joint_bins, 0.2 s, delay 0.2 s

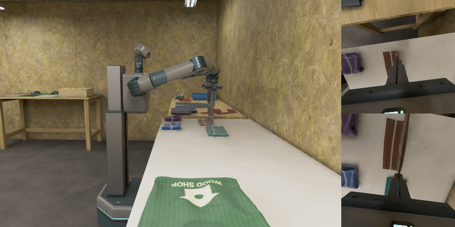R joints 112 8 -106 81 -66 82 -22, 628 33 972, -1 0 -100, 100 0 -1, 4. L joints 107 42 -97 96 103 -93 -37, 627 254 972, -1 0 -100, 100 0 -1, 4. Torso joints 601. Base. Camera 335 -1887 1206, -2 99 -16, 100 2 0

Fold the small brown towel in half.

119 123 126 111 124 127 117 8 120 122 127 113 123 133 119 0 128 128 128 128
